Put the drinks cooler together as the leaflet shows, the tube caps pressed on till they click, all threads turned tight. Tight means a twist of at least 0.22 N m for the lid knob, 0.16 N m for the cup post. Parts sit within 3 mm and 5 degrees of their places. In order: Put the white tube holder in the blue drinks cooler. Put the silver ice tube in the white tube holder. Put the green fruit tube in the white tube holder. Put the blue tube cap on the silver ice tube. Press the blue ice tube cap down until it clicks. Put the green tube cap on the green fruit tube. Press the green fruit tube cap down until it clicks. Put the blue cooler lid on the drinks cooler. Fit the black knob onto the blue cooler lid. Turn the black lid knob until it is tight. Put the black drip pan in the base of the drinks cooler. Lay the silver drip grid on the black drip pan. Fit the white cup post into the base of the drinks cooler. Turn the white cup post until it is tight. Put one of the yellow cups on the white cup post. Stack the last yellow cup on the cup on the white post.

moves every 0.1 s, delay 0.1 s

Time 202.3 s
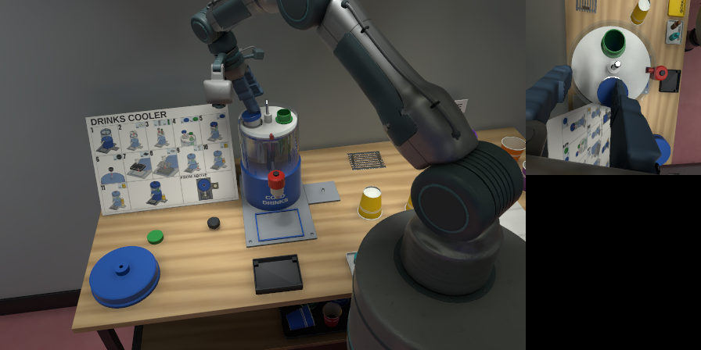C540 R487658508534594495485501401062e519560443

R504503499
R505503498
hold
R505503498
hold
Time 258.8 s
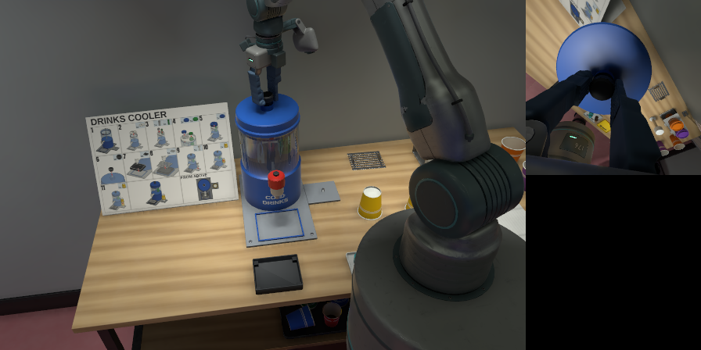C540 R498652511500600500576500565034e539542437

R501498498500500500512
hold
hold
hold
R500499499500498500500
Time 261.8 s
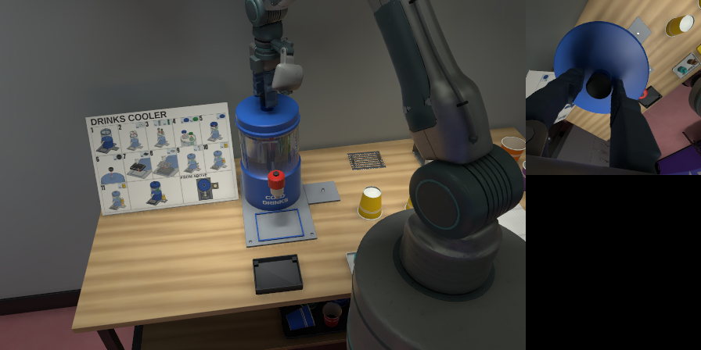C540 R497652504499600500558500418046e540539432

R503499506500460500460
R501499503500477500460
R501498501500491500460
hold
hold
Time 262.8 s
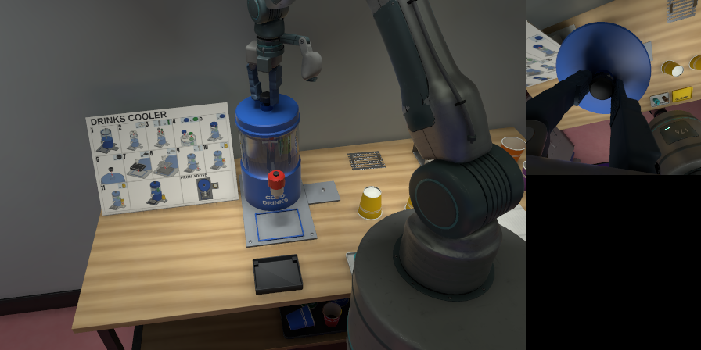C540 R498652506500600499588500453035e540540434

R496499494500547500500
R494499493500560500500
R493499494500562501500
R492499496500562501500
R492499498500563502500
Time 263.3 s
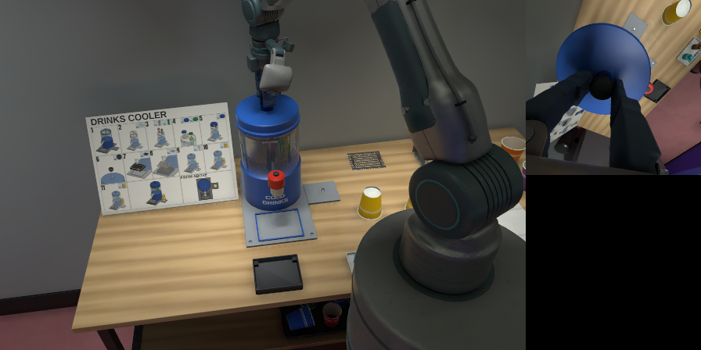C540 R495652504501600500522500402035e539539433

R492499500500563502500
R493499502500563501500
R494499504500562501500
R495499505500562501500
R497499506500563501500
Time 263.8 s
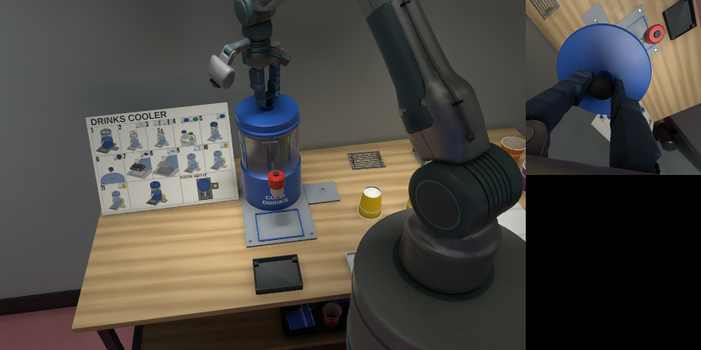C540 R491652506501600500423501436035e536541434

R498499507500563501500
R500499507501563501500
R502499507501563501500
R504499506500563501500
R506499505500563501500
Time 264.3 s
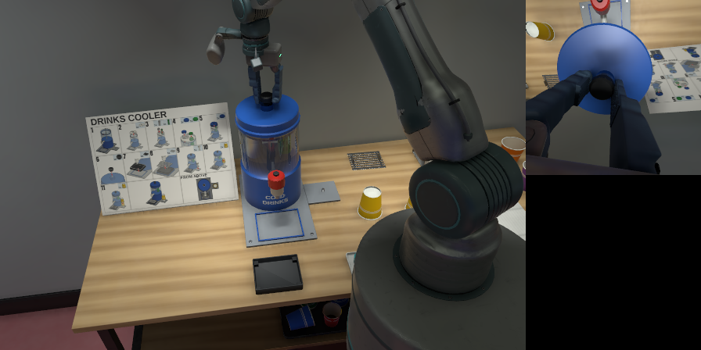C540 R491652510501600500408501539035e535544437

R507499504501563501500
R509499503501563500500
R509499501501563500500
R510499499501563500500
R509499497501563500500
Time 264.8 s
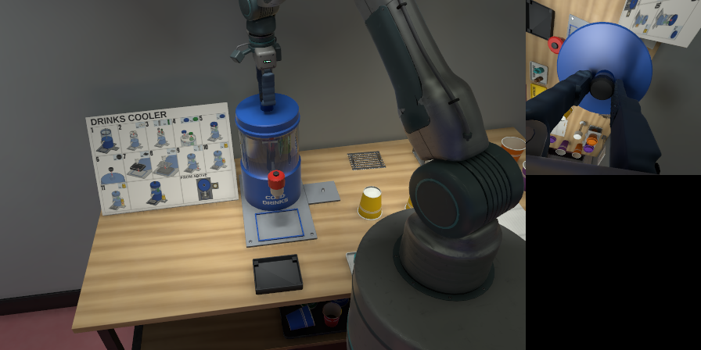C540 R494652513501600499493501600035e537545439

R509499495500561500500
R507499494500553500500
R505499495500542500500
R503499496500524500500
R501499498500509500500
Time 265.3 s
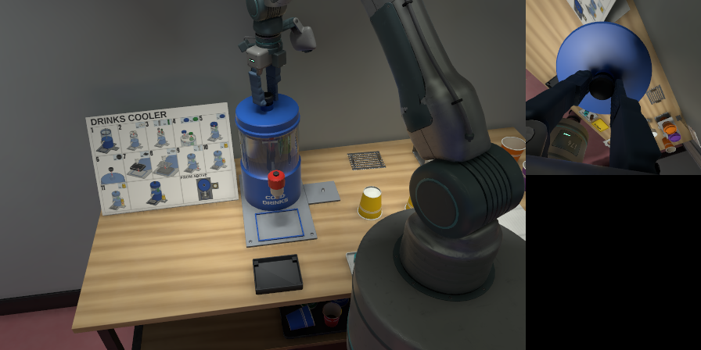C540 R498652511500600500574500567035e539543437

hold
hold
R500499499500500500511
hold
hold
hold
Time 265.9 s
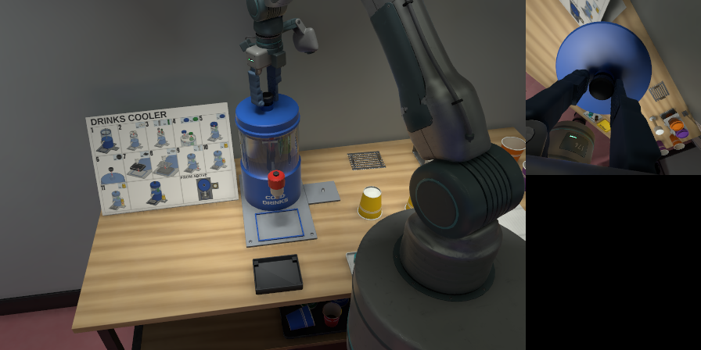C540 R498652511500600500576500565046e539543437

R500498500500494500500
R500498502500483500500
R498499504500467500500
R495499505500452500500
R492499504500443500500
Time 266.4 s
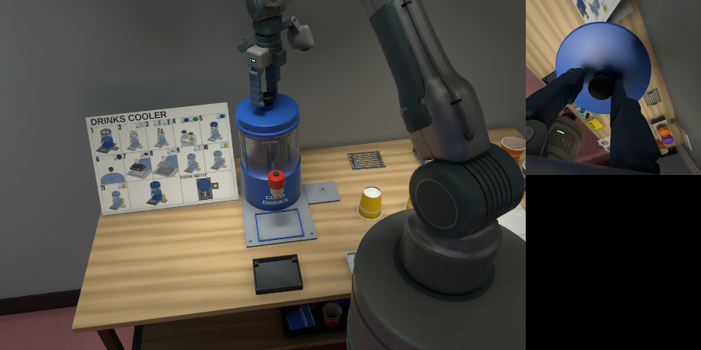C540 R497652512500600499559500580046e538543438

R491498501501441500500
R490498499501440500500
R490498496500440500500
R491499495500440500500
R492500493500440500500
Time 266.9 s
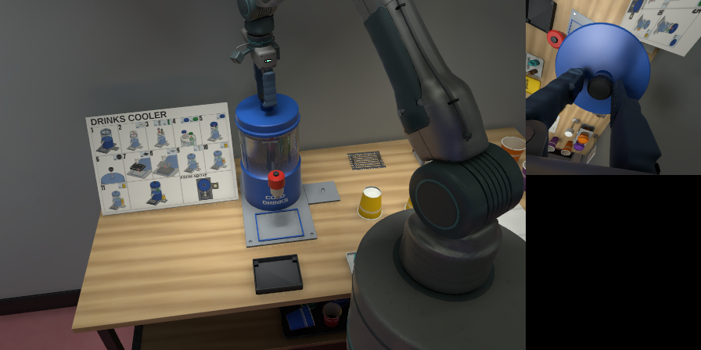C540 R492652513501600500462501593046e536545439

R494499491500440500500
R496498489500440500500
R498498489500440501500
R500498488500440501500
R503499488500441500500
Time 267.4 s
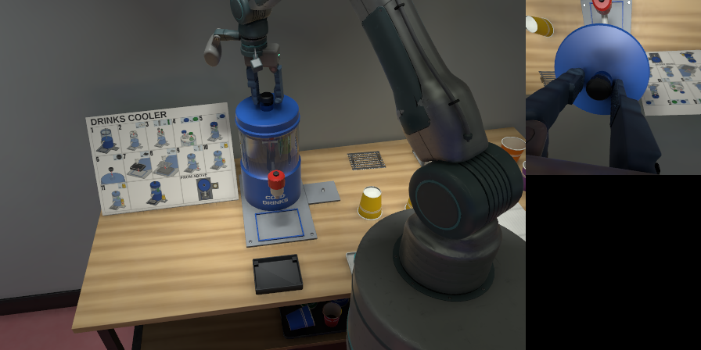C540 R489652509501600500401500513046e535544436

R505499489500441500500
R507499490500440500500
R508498492500440500500
R510499493500440499500
R511499495500440499500
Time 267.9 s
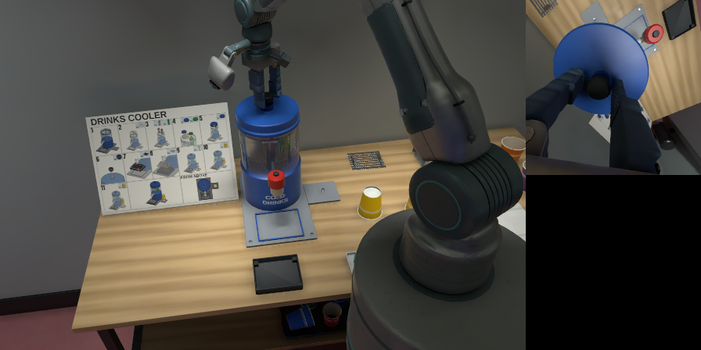C540 R491652504499600501440500420046e537540433

R512499497500440499500
R513498500500440500500
R512499502500440500500
R511499504500440500500
R508499505500445499500
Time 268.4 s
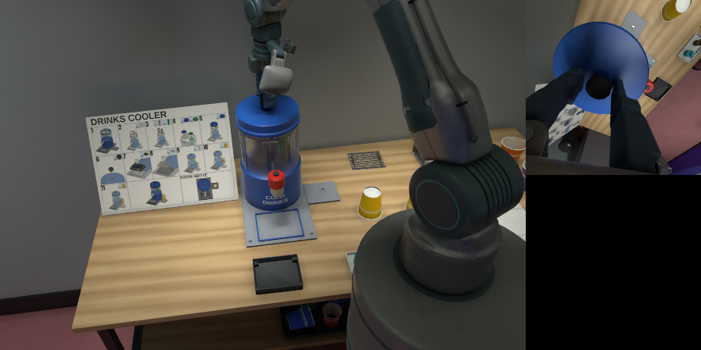C540 R497652503499600500540500408046e539539432

R505498506501454499500
R502498505501469499460
R501499502500485500460
R500499500500496500460
hold
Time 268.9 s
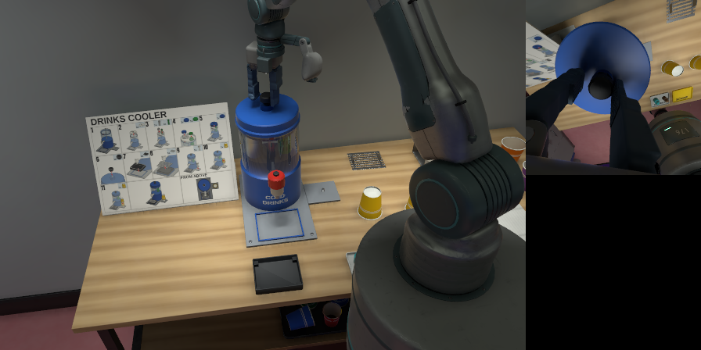C540 R499652506500600499589500454045e540540434

R501498499500501500465
hold
R500498497500513500500
R498498495500536500500
R495498493500555500500
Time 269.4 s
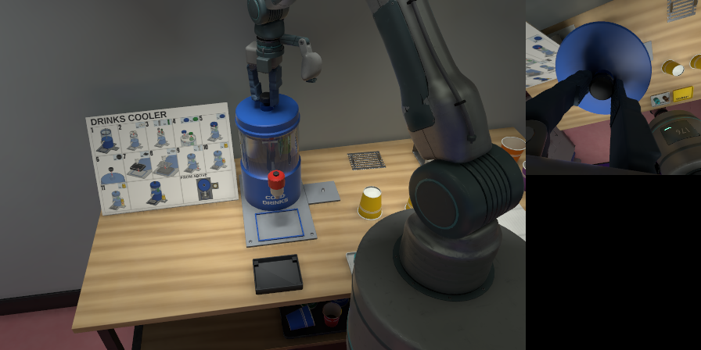C540 R498652506500600499586500449035e540540434

R493498494500562501500
R493498495500563501500
R492498497500562501500
R492498499500562501500
R492498501500563502500
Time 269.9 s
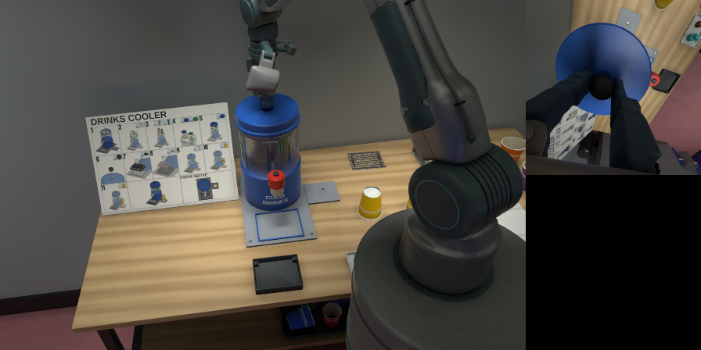C540 R494652504501600500500500400035e538540433

R493498503500563502500
R495498504501563501500
R496498505500563501500
R498498506500563501500
R500498507500563501500
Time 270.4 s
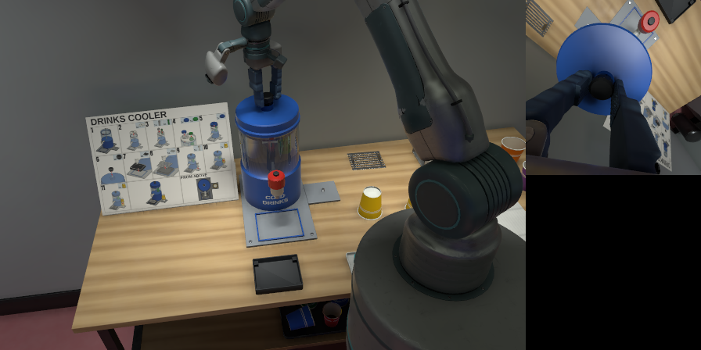C540 R491652507501600500411501454035e536542435

R501498507500563501500
R503498506500563501500
R505498506501563501500
R507498505501563501500
R508498503501563501500
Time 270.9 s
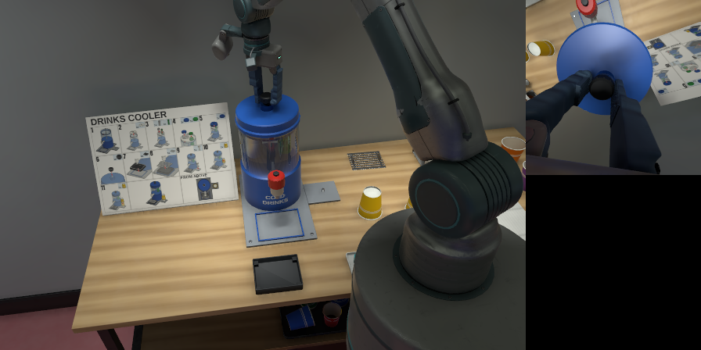C540 R491652511501600500419501558035e535544438

R509498502500563501500
R509498500500563501500
R509498498501563500500
R509498496500563500500
R509498495500558500500
